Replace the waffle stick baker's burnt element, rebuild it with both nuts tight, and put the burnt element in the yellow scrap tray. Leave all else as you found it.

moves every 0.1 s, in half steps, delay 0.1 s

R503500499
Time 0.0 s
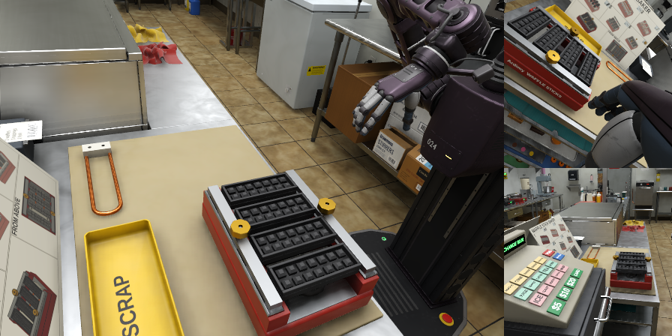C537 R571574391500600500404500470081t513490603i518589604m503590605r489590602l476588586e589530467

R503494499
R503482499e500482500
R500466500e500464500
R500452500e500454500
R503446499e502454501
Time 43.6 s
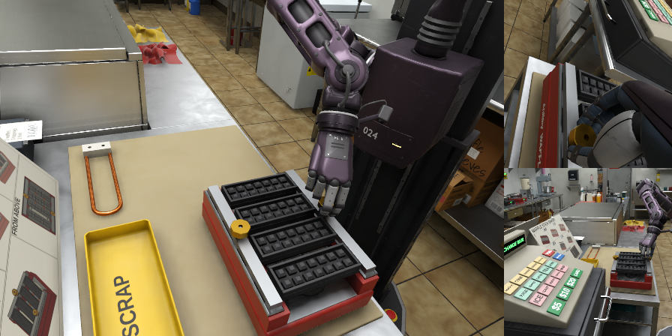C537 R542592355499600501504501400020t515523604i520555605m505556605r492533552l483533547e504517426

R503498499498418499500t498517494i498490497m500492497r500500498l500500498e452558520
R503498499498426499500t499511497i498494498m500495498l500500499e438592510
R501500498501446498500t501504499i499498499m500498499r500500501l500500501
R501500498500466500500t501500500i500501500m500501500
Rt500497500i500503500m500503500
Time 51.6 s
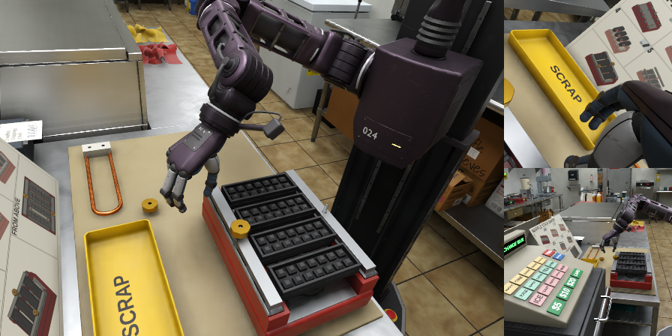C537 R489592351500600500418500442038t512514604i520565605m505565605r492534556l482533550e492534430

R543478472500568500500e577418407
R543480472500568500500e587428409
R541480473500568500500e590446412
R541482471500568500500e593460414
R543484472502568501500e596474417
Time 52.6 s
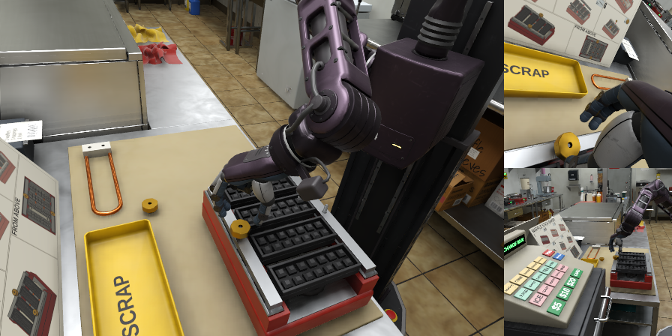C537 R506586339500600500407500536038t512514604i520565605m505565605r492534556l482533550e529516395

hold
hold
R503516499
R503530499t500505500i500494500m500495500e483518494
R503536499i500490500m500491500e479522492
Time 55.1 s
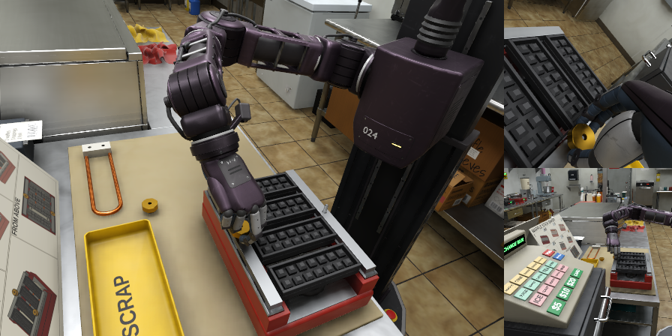C537 R506593339500600500578500437023t512521604i520557606m505556605r491535549l482535544e491552417

R504498501500436500500t500500501i500499500m500499500r500499500e529490442
R502498501499468502500t500498500i500502500m500502500r500499500
Rt500496500i500504500m500505500
Rt500492500i500510500m500509500r500500501l500499501
Rt500494500m500509500r500500503
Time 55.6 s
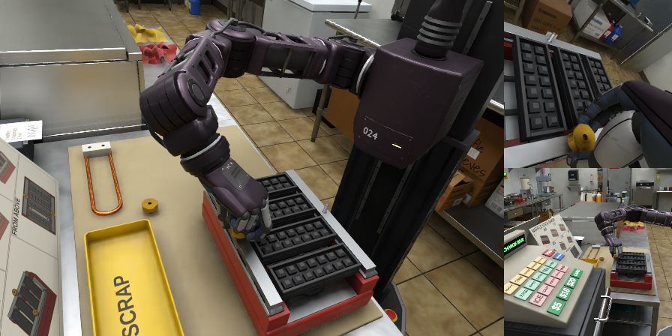C537 R506593339500600500593499464032t512517605i520561606m505561605r492534549l482534544e495551410

Rt501497500i500504499m500504500l501498503
R504500500502504501500l500499504
R504498501502538501500r500500502e486482535
R504498501501576503500
R503496503499602502500r500500502l501500501
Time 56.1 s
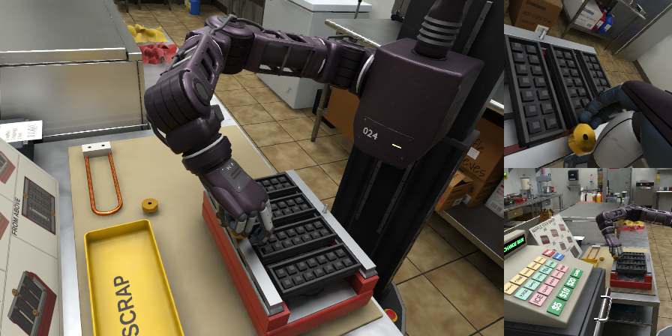C537 R506593339499600501582501443039t513514605i520565605m505565605r492534553l482533548e492548415

R504496501498608499500l501500501e492436570
R504496500498604499500r500500502l501500501
R505498498498602499500l500500501
R507500498500598500500e565380493
R504500500500592500500r500500501
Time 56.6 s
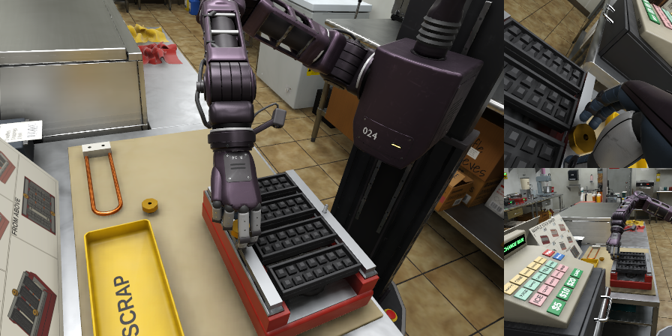C537 R506593339500600501515501401039t513514605i520565605m505565605r492534555l482533550e494533425

R502498501499590502500e616382448
R502496501499588502500e594424451
R502496501500586500500e549472463
R499498497500592500500e513508466
R501500498499600502500e494532459
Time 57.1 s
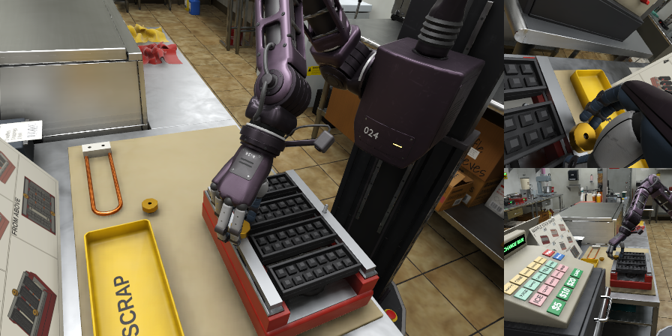C537 R506592339501600501435501424039t513514605i520565605m505565605r492534555l482533550e515512414

R501500496499606502500e489548451
R503500497499608502500t500503500i500498500m500498500e506544440
R504500500500608500500t500505500i500490500m500495500
R504500500502608501500t500505500e552520428
R506500500503586499500t500505500i499496500m500495500e555510440
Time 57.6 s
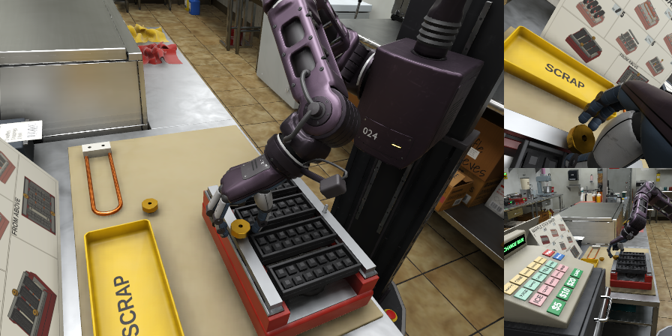C537 R506592339500600499400500507029t513517605i520558605m505561605r492534555l482533550e519520399

R504500500501556498500t500504500i499497500m500495500e547502460
R504500501500500500500t500504500i499500500m500495500e510496497
R503500503500440500500t500503499i500498499m500498499e468488537
R503498503500402500500t502523492i499488496m500489495r500500498l500500499
R504498501500392500500t504537481i498480492m500482491l501500498e422504575
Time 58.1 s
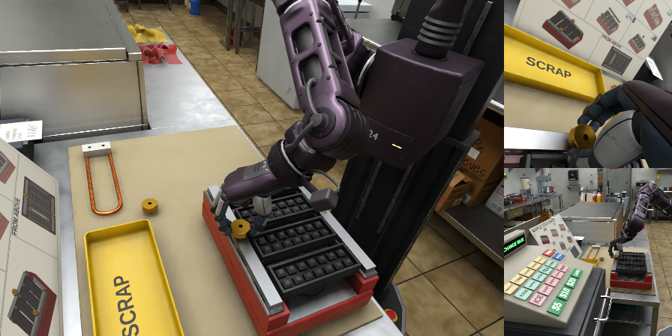C537 R506593339501600500400501494023t514522604i520557605m505557605r492534555l482533550e519519401

R504498501500388500500t504540478i497479492m499481491r500500497
R502496501498388499500t503538479i496478492m499480491l501500498
R502496501498388499500t503536481i496480493m499481491r500500498l501500498
R502498501500388500500t501533484i498480493m501483493r500500498e440534571
R501498503500394500500t500528487i501483494m500486494r500500498l500500498
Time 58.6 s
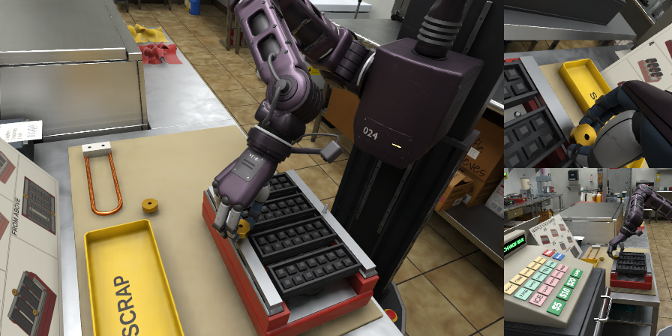C537 R507593339500600501440501420020t516524604i517557605m504556604r492534552l483533547e503523417

R502498501498400499500t498523491i501486496m500489496r500500498l500500498
R503498499498402499500t497516494i500490497m500492497r500500498e447588531
R503498499500400500500t497512496i499493498m501494498r500500498l500501498
R500498500500400500500t498509498i499496499m501496499r500501498
R500498500500394500500
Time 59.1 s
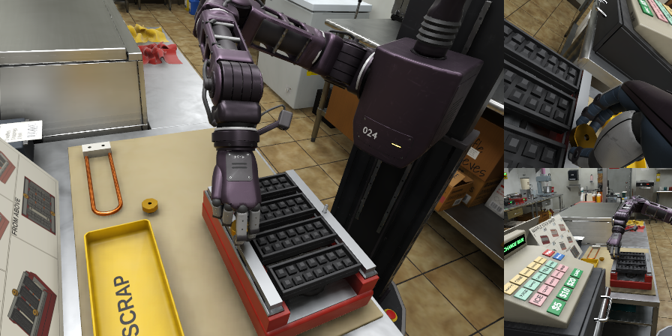C537 R506593339500600501523501403021t513522604i521555605m505557605r492534549l482533544e491539426

R502498501500390500500t499515496i498493499m500493498l500501499
R502498501501388498500t499516495i498492498m500492497r500501499e520542426
R503500499501398498500t499510497i499495499m500495498e535506421
R503498499500428500500t500502500i500499500m500499500r500499500e533486438
R503498499499460502500t500498500i501502500m500502500r500499501l500499501e525474463
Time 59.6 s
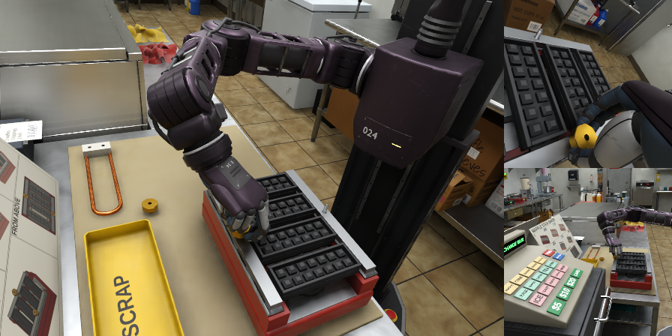C537 R506593339500600500592500461022t513522604i520556605m505557605r492535548l482534543e494551411

Rt500496500i500504500m500504500
Rt499493500i500507500m500507500r500500501
R504498500502500501500t499492500i500507500m500507500r500500503l501499502
R504498501t499495500i500505500m500504500l500499504
Rt500498500i499502500
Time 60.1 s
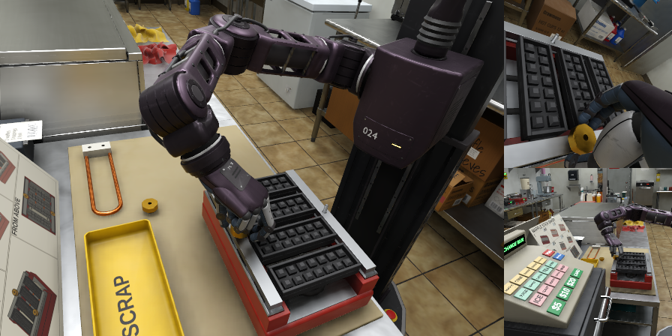C537 R506592339500600500594500467037t513514605i521563605m505565605r492534550l482533545e496549409

R502500501500530500500r500500502
R503500499500572500500t500501500l501500501e475474563
R502498501500600500500r500500502l501500501
R504496501500610500500l501500501e492434572
R504496500500610500500r500500502l500500501
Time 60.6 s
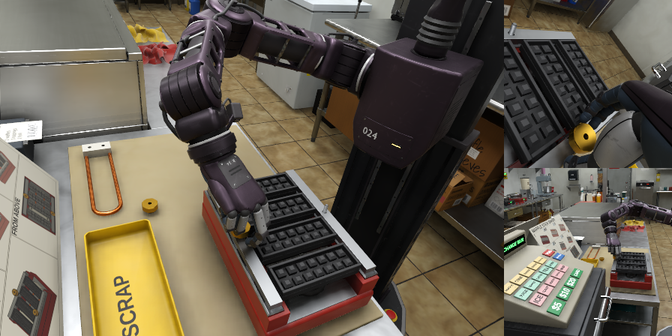C537 R506593339500600501560501420038t513514604i520564606m505565605r492534553l482532548e492541421

R507498498500608500500l500500501e545384522
R507498498497596501500r500500502l500500501
R504498501497578501500
R501498503500566500500e583416468
R499498502502564501500e563448471
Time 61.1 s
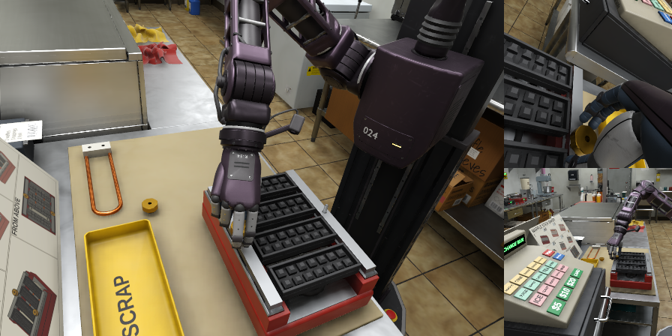C537 R507592339500600500488501401038t513514604i520564606m505565605r492534555l482532550e508515420

R500498500500570500500e548468471
R501498498499578502500e532486472
R503500497499586502500e516504470
R503500497500596500500e499526463
R501498496498604499500e490542453
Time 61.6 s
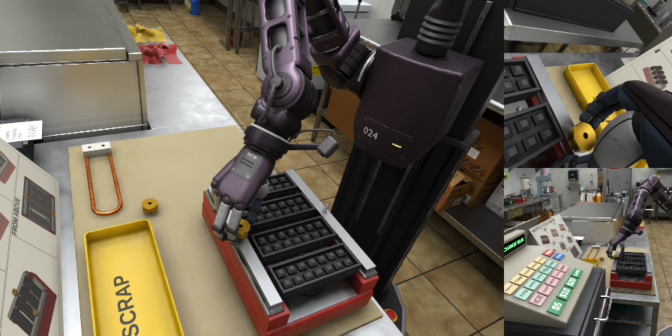C537 R506592339500600500427501432038t512514604i520564606m505565605r492534555l482532550e515513412

R501500498500608500500e499546442
R503500499500610500500t500505500i500495500m500495500
R504500500502612501500
R506500500502598501500t500505500i500494500m500495500e556516434
R506502502502570501500t500504500i500494500m500495500e554506450
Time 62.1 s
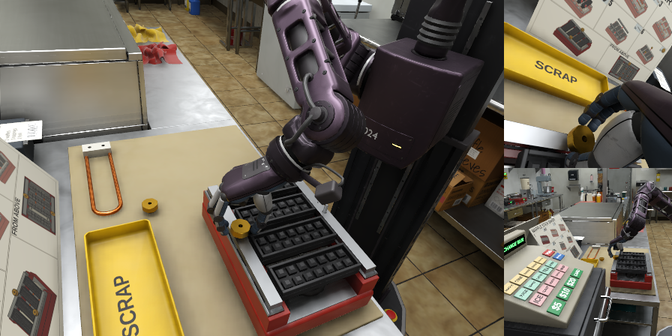C537 R506592339500600500401500517029t513518605i520559606m505560605r492534555l482532550e521521397

R504500501500520500500t500504500m500495500
R502498501500456500500t500504500
R502498501501410498500t501515496i499491497m500493497r500500499e447484559
R504498501501392498500t503530488i498484494m500487494r500500497l500500498e422500575
R504500501498390499500t503533486i498483494m499485493l501500498
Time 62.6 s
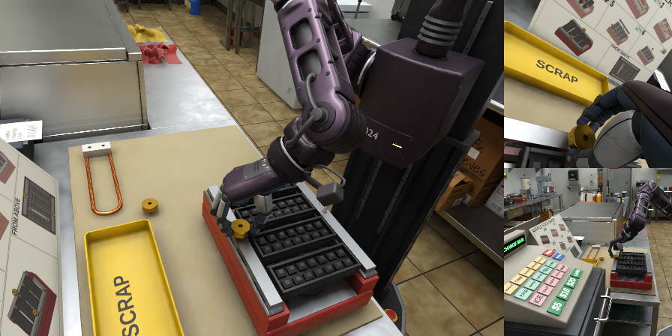C537 R506592339501600501402501481022t513522604i520556605m505556605r492534554l482532549e516519403

R504498501498388499500t503532486i498481494m499485494
R504498501500390500500t503532486r499500498l501500498
R503498499500390500500t502527489i497484495m500487495r499500498
R504498500500392500500t501522492i497486495m501490496r500500498l500500498
R504498500500398500500t501515496i497490497m501493498r500500498l500500498
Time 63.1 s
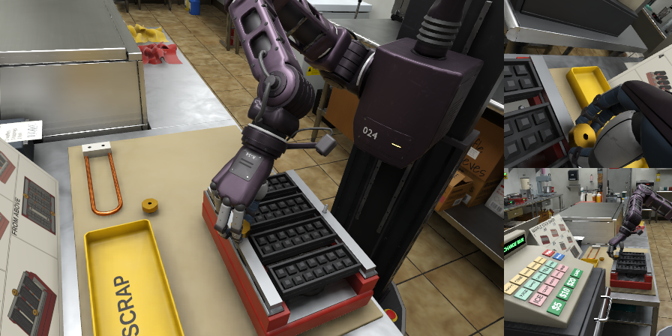C537 R506592339500600501460501409021t512523604i520556606m504556605r492534551l483532546e499526422

R504498500498402499500t501511497i499492498m501495498r500500498e448578536
R504498501498402499500t501508498i499494499m500496499r500500498l500501498
R502500501500400500500t502505499i500496499m500498499r500501498
R502500501500396500500t501506499i499495499r500501499l500501500
R504498501500390500500t501509498i499494498m500496499r500501500l500501500
